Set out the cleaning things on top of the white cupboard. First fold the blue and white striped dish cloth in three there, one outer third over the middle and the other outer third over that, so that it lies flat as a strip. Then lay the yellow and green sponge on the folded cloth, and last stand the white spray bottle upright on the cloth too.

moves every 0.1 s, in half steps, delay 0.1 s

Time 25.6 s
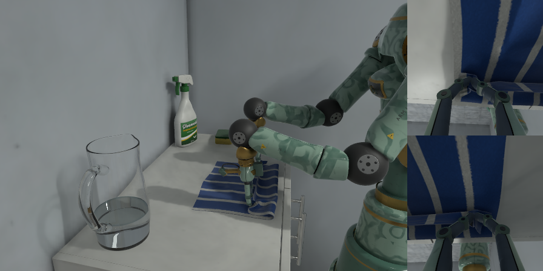C519 R539599467512599498522500597000t500494596i500503596e596562481 L524598411512599497525500597000t500499594i500492597e578565389

R502500514t500487500i500515501 L497498492t500519502i500489500
R503500512t500487500i500519501 L497498492t500521502i500486500
Rt500489500i500520502 Lt500516501i500485501
Rt500496500i500509501 Lt500505500i500493500
Rt500501500i500502500 Lt500499500i500499500
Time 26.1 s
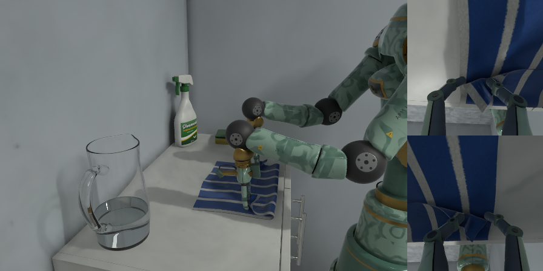C519 R539599469512599498522500597028t500480596i500519596e595562482 L522598409512599497525500597029t500521596i500482597e576563389

Rt500502500
Ri500498500
hold
hold
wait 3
R491488505501500508500t500499500i500501500 L492490505501500508500t500501500i500499500
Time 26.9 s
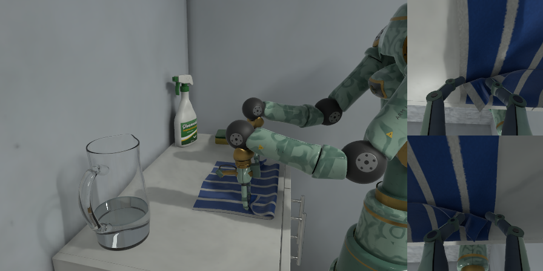C519 R539599469512599498522500597026t500481596i500518597e596562482 L522598409512599497526500597026t500519596i500482597e576564389

R479478508504502518500 L479478508504498518500
R465466512505504526500 L465466512507498525500
R455458513505504528500 L457458513507500527500
R443446516507502525500 L447448516505500528500
R437436517507500523500 L439438517505500524500
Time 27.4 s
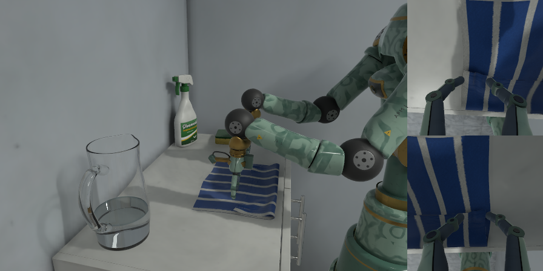C519 R529591471493600501525500597027t500480596i500519597e594561483 L513591412494600502525500597028t500520596i500481597e575562389

R436430517504500522500 L436432517506500521500
R437432517504500522500 L437432517506500521500
R447442514504500518500 L449442516504500520500
R461456510504500514500 L463454512504500514500
R479474506503500508500 L479474508501500508500
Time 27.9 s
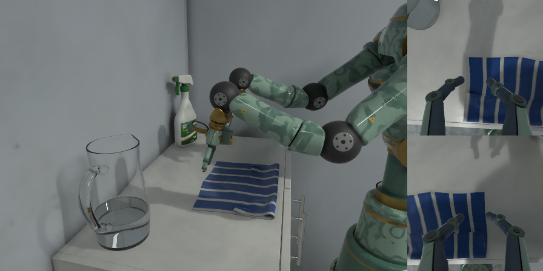C519 R512575475476597506525500597028t500480596i500519597e584550484 L497575416475597506525500597028t500520596i500481597e565554393

L494490503
hold
hold
R504498502 L504498502
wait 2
R506498501 L504498502
hold
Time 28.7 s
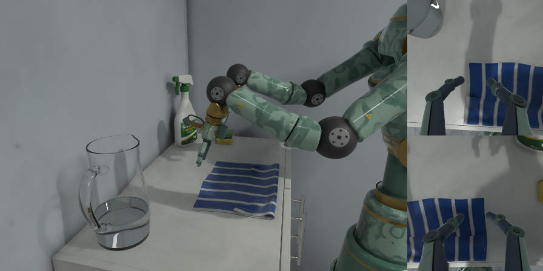C519 R510573476473596507525500597028t500480596i500519597e582547484 L495573416473596506525501597028t500520596i500481597e564552394

R504498502
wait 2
R502502502 L504502502
R502516502e499518490 L504516502e499518510
R504534502e500540480 L502534502e500540520
R504548500e499552476 L502546500e501552524
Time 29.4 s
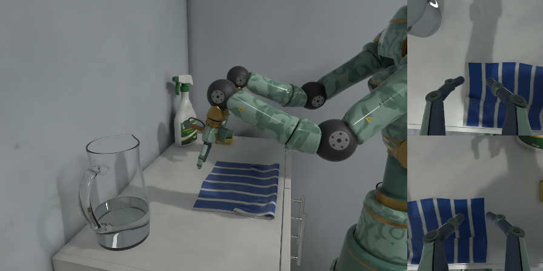C519 R511576476473596507525500597028t500480596i500519597e583549483 L495576416473596506525501597028t500520596i500481597e564554395

R502552500e499550476 L502552502e503552524
R504546502e500546480 L504548502e500550520
R504540502e498544482 L504540500e498546518
R502536500e496542482 L504536500e498544518
R502528502e496540480 L502528502e494542521
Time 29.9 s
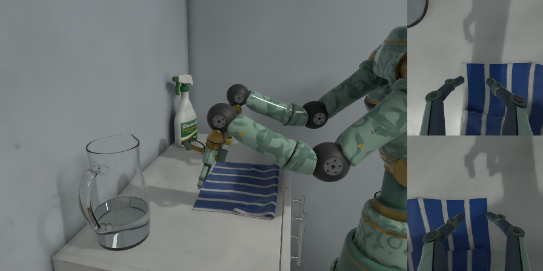C519 R511589476474596507525500597028t500480596i500519597e583563477 L495589416473596506525500597028t500520596i500481597e565568400

R502512502e496524480 L502512502e494526521
Re497506488 Le496508515
hold
hold
hold
R498514502497500494500 L498512500499500492500
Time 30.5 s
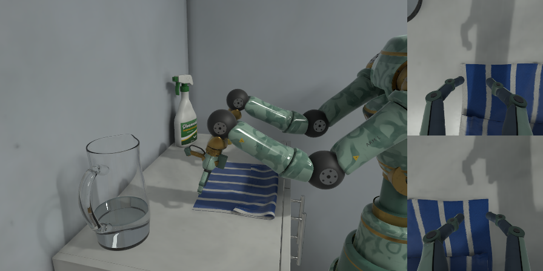C519 R511592476473596507525500597028t500480596i500519597e583569474 L495592416473596506525501597028t500520596i500481597e565575404

R494526503496502486500e480474520 L494524501498500486500
R492534505496502486500e479472526 L492532503496500486500
R497536506497502490500e485478524 L496534502497500490500
R500530502 L500530500
R504520502 L502520500500500498500
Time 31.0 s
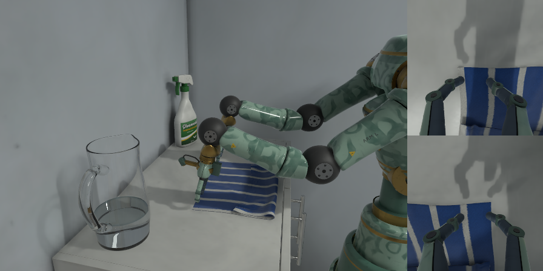C519 R509599476482598505525500597028t500480596i500519597e580565478 L493599417482598505525500597028t500520596i500481597e562572405

R504510500 L504510500
hold
hold
R504498502 L502498502
hold
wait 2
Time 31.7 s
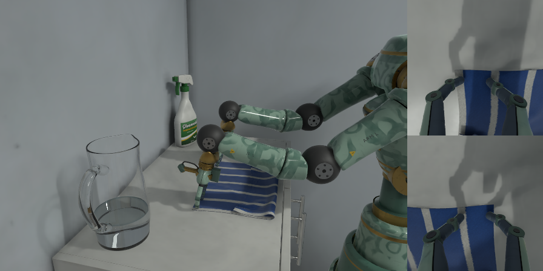C519 R509602476482598505526500597028t500480596i500519597e580565478 L493602417483598505525500597028t500520596i500481597e562572405

R504500502 L504500500
R504502502
R504502502 L504502502
R504502500
R504502500
Rt500504500i500495500 Lt500495500i500504500
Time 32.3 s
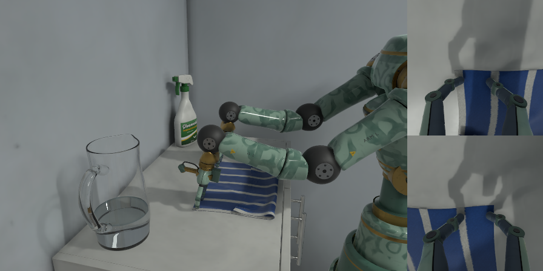C519 R509603476482598505526500597028t500481596i500519596e580565478 L493602417483598505525500597028t500520596i500481596e562572405

Ri500496500 L502502502
R502502500t500504500i500496500 L502504502
R502502498t500504500i500496500 L504504504t500495500i500504500
R502504498t500505500i500496500 Li500504501
R502502498 L502502502t500495500
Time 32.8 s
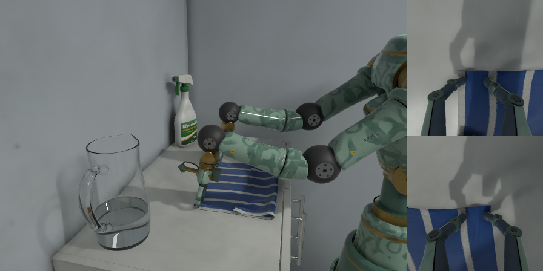C519 R509603476482598505526500597020t500484596i500515596e579564478 L494602417483598505525500597020t500516596i500485596e562572405

Rt500504500i500496500 L502504502t500495500i500504501
R502502500t500505500i500496501 L504504504t500494500i500505500
R502504500 L504504504t500494500i500505500
R502504500t500505500i500496500 Lt500494500i500505500
R504502500t500505500i500495500 L504504502t500494499i500505500
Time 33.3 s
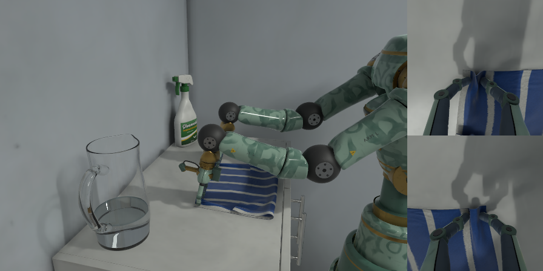C519 R508603475482598504525500597011t500488597i500509597e579564477 L494602418483598505525499597010t500512597i500491597e562572405

R504504500t500506500 L504502502i500505500
R502504500t500501499i500496500 L504502502t500498499i500505500
R504504500i500495500 L502502502i500505500
R504504500i500494500 L502502502i500505500
L504502502i500505500
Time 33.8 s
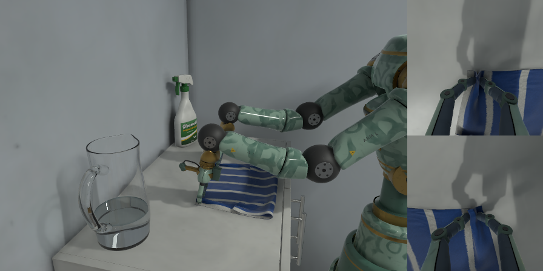C519 R508603474482598504526500597006t500488596i500506597e579564477 L494602418483598505525500597003t500510597i500497597e562572406

Ri500498499 Li500506500
Rt500516492i500478485 Lt500485493i500520487
Rt500528481i500467465 Lt500472481i500533465
Rt500532472i500466451 Lt500465468i500535444
Ri500466452 Li500535445
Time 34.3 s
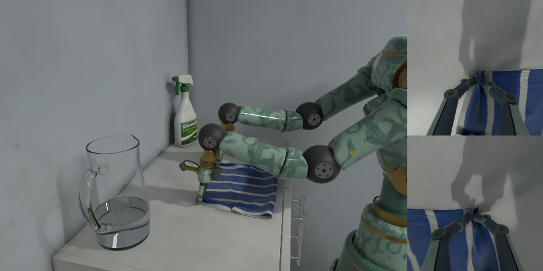C519 R508603474482598504525500597000t500492595i500501595e579564477 L494602418483598505525500597000t500510596i500499597e563572406

Rt500530473
L504500502500500502500i500535446
R510494501503500508500i500466453 L510494501501500510500t500467470
R518486498504500518500e527542511 L516486498504500518500i500535447
R526476495507500527500 L524478495507500527500
R531472493510498533500 L529472493508500533500
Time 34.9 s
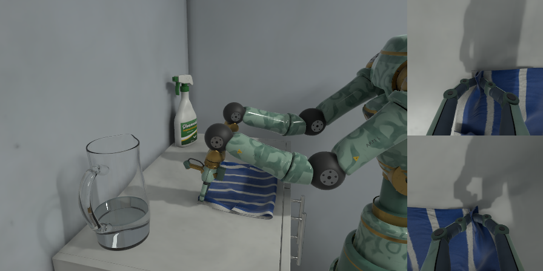C519 R510601474474596507526500597000t500492594i500501595e582569477 L496600418474596507525500597000t500510595i500499596e566576405

R533474490510498535500 L531474493508502535500
R531478492508500535500 L529478493510502535500
R529482493508500535500 L528482495510500535500
R529486493510500535500 L528484495508500535500
R529488493510500535500 L529486493508500535500
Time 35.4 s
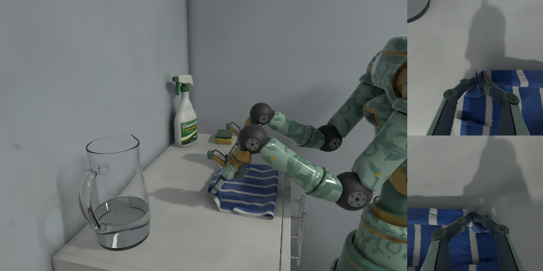C519 R517595472445582514525500597000t500492594i500501595e596583478 L502594416445582514525500597000t500509595i500499596e580587401

R529488493508500535500 L529488493510500537500
R531492493508498535500 L531492493510500537500
R535494492508498537500 L533494492510500535500
R537498490510500537500 L535498492508500535500
R537502490510502535500 L535500492508500535500
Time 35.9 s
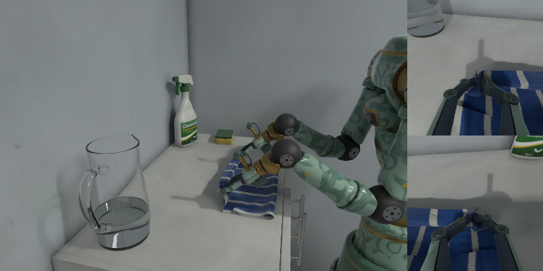C519 R525593470421558520525500597000t500492594i500501595e612592479 L510592414422558521525500597000t500509595i500499596e598594399

R539504490508500535500 L537504490510500537500
R539506492508500535500 L539506490510500537500
R539508492508500535500 L539508490508500535500
R541510489510500535500 L539510490508500535500
R551514486510500533500e568504495 L549514489510500533500
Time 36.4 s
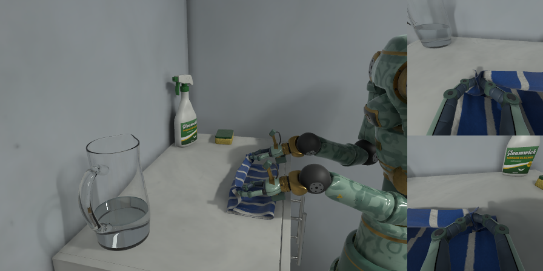C519 R535594467407528524525500597000t500492594i500501595e630596479 L519593412407528524525501597000t500509595i500500596e619596395

R559516483507500531500e570500494 L559518485509500531500
R557516484507500525500 L557518486507500527500
R545512489504500520500 L545516487504500522500
R526506495503500512500e509500529 L525508493503500512500
Re481502550
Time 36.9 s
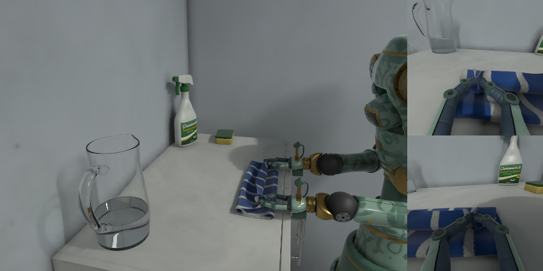C519 R547597463403505525525500597000t500492594i500501595e646596478 L532597408403504525525500597000t500509595i500500596e635592385

Re468500556
R502500504t500528477i500467458e473498545 L500500498t500468474i500534453
R507500505t500517490i500477480e489498527 L501500494t500479488i500525476
R509498507t500498500i500501498 L503498492t500499499i500503495
R509498507t500490502i500517502 L505498489t500509501i500483501
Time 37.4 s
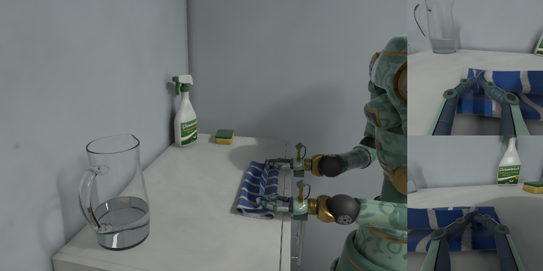C519 R548597464403504525525500597000t500492595i500501595e641596489 L532598407403503525525500597000t500509595i500499596e635591383

R511498507t500489502i500520502 L507498491t500511501i500480500
R514498502t500490501i500519502 L511498493t500510501i500479502
R520496498t500496501i500509501 L519496494t500504500i500490500
R525494493i500502500 L525494493i500498500
R525490493498500496500t500501500i500499500 L526488495500500498500t500498500
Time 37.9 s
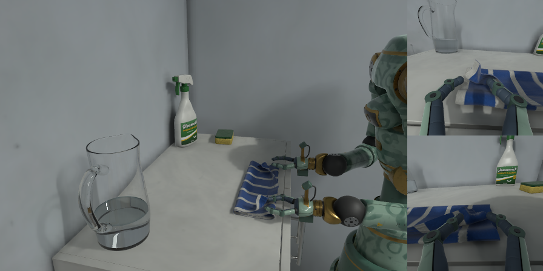C519 R552597464403504525525500597029t500480596i500520597e644595491 L535597405403504525525500597029t500520596i500480596e637589381

R521486494497500490500 L520484496497500490500t500499500
R514478496496500484500 L514478496494500485500
R508474499496500480500i500499500 L508474499494500481500
R504474500494500479500 L504474500496500478500
R502476500494500483500 L502476500496500480500e495506513
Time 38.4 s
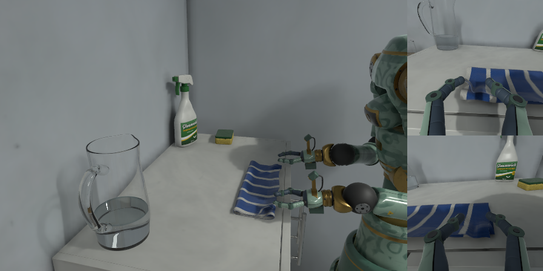C519 R555592463405517525525500597027t500481596i500519597e647595489 L539593404405516525525500597027t500519596i500482596e642588383

R502482500497500488500 L504482500496500486500e494504505
R502490500499500494500
hold
hold
R502500500
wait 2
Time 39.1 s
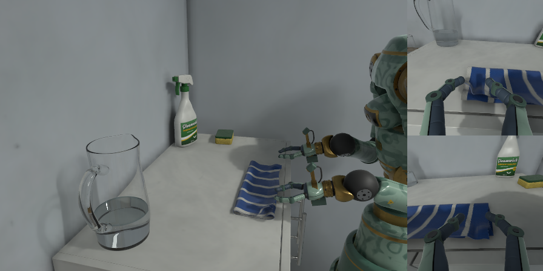C519 R555590463406525524525500597026t500481596i500518597e646596487 L539590404406524525525500597026t500519596i500482596e641589385

R502500498 L500498500
L500498498
hold
hold
hold
R492496517496506496500t500489500i500511500 L496500502497500492500t500495500i500504500
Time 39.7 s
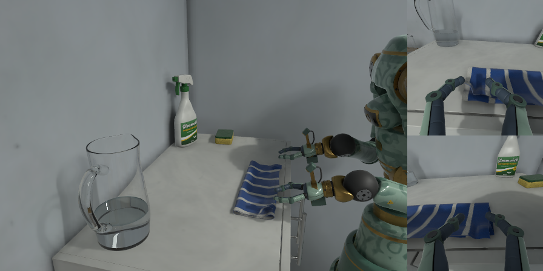C519 R555590463406525524525500597026t500481596i500518597e646596487 L539590404406524525525500597026t500519596i500482596e641589384

R482494536491516493500t500477500i500523500 L490500503496500484500
R471494551487524489500t500474500i500527500 L482498504494500479500t500495500i500504500
R466492560487528487500e458504488 L480498504493500473500t500496500i500504500
R465490564484530486500e449502490 L480500504493500469500t500499500i500501500
R465490566484530486500 L480502504493498471500t500489496i500515494
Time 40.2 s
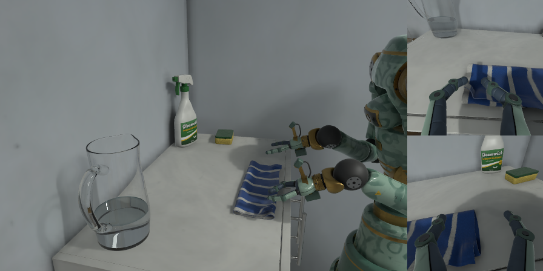C519 R549589475415535538543506590078t500455597i500544597e640596484 L535591405412542523526500597016t500513596i500486596e633592387

R465490566484530486500 L478506504493498475500t500499500i500502500
R465490568485530488500 L476514505494500479500t500488494i500517492
R465492568485530488500 L475528507496500486500t500504502i500495503
R465490566484530486500e429486496 L477538507t500504502
R465490566482532486500e424480502 L489536505
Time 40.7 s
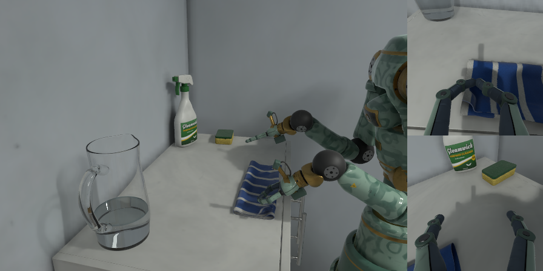C519 R539587493433552553567511574082t500453596i500546597e624595481 L528596406422559520525500597001t500507594i500495594e620595388

R465490568483532488500 L504526500
R465490568485530488500 L519514494
R465490568484530486500 L529506491
R463490568484530486500 L533502490
R463490568484530486500 L535500490
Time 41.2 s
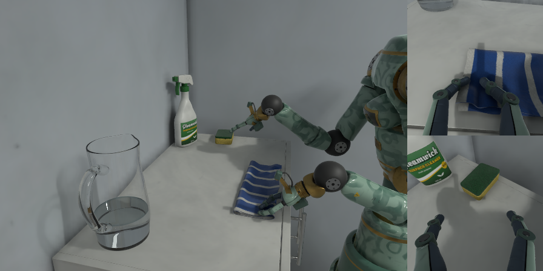C519 R530586511457568559586511550082t500453596i500546597e605588482 L531601405422559520525500597012t500511597i500489597e624595388

R463490568485530488500 L533498488
R466490570485532488500 L529494489
R466490570484532486500 L523478491500502504500
R467490568484530486500 L517462492501502510500
R472492557487524489500 L511458495503500510500
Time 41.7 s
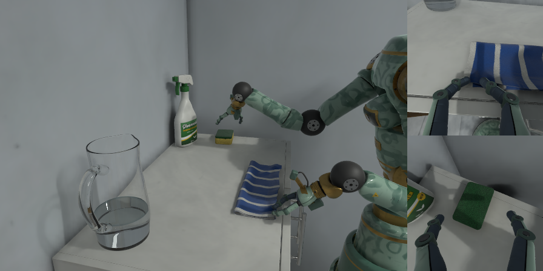C519 R520584529484581557597504522082t500453596i500546597e586573489 L538598402421557521525500597012t500511597i500489597e632592386

R479494545491520491500 L508464497503500508500
R491496525 L504478498
R499498508498504498500 L502492498500500502500
L502498500e497500494
hold
